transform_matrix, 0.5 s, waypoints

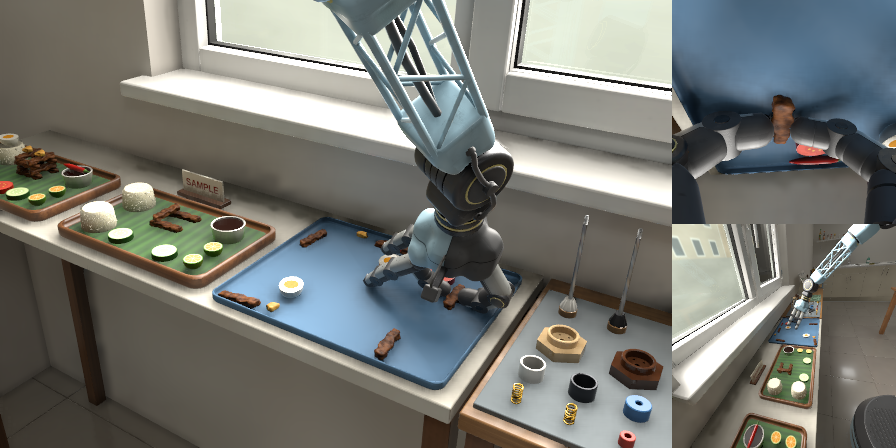R 735 -482 813, 43 9 -90, 4 99 12, 12, tips 0 -20 158, 30 115 165, 0 15 160, -30 117 163. Camera -68 -688 1336, 80 39 -45, 45 -89 2
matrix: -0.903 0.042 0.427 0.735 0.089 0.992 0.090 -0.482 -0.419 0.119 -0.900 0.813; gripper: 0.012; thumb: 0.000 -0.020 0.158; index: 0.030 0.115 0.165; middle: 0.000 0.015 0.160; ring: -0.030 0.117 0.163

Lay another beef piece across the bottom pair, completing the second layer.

matrix: -0.903 0.043 0.427 0.735 0.089 0.992 0.090 -0.467 -0.420 0.119 -0.900 0.835; gripper: 0.008; thumb: 0.000 -0.019 0.158; index: 0.030 0.116 0.164; middle: 0.000 0.013 0.159; ring: -0.030 0.116 0.165
